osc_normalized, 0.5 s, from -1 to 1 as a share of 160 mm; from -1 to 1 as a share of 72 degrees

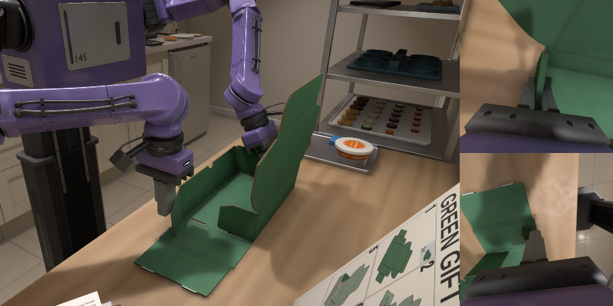R 491 -192 58, -1 1 -100, -100 -4 1, 0. L 588 106 30, 48 2 -88, 5 -100 0, 13. Base. Camera 868 -621 443, -45 79 -43, 86 51 4

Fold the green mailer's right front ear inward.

[0.158, 0.458, -0.008, 0.000, 0.000, 0.000, 1.00, 0.000, 0.000, 0.000, 0.000, 0.000, 0.000, 0.93, 0.000, 0.000, 0.000]
